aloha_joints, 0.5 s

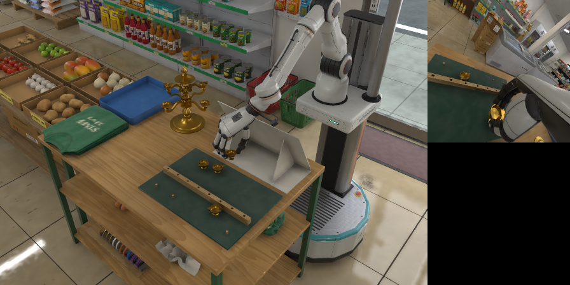R joints 0 24 106 -63 32 63, 699 -70 985, -3 -11 -99, 88 -47 2, 37, tips 21 38 176, 34 96 178, 9 96 177, -14 60 80, -31 59 73. Torso joints 585. Base. Camera 1700 792 2041, -57 -55 -61, -69 73 -1
[-0.004, 0.423, 1.855, -1.097, 0.551, 1.105, 0.27, 0.021, 0.038, 0.176, 0.034, 0.096, 0.178, 0.009, 0.096, 0.177, -0.014, 0.060, 0.080, -0.031, 0.059, 0.073, 0.585, 0.000, 0.000, 0.000]

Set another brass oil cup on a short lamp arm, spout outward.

[0.252, 0.352, 1.863, -0.553, 0.328, 0.357, 0.16, 0.022, 0.044, 0.175, 0.033, 0.092, 0.177, 0.009, 0.093, 0.177, -0.014, 0.060, 0.080, -0.030, 0.059, 0.073, 0.585, 0.000, 0.000, 0.000]
